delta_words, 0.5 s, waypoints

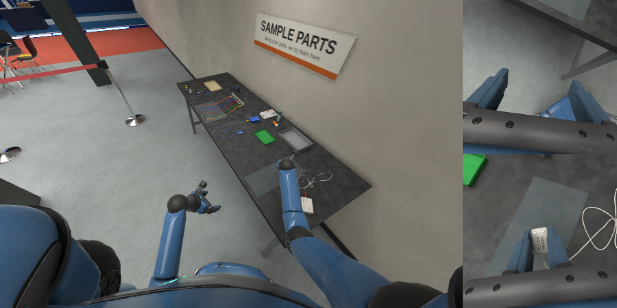R 330 758 555, 31 77 56, 87 0 -49, 25. L -99 733 326, 44 79 42, 69 0 -73, 93. Base. Camera 1668, 0 76 65, 100 0 0

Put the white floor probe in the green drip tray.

R down 1 away 1 tipaway 0 close 25 L away 1 tipaway 0 B551545476
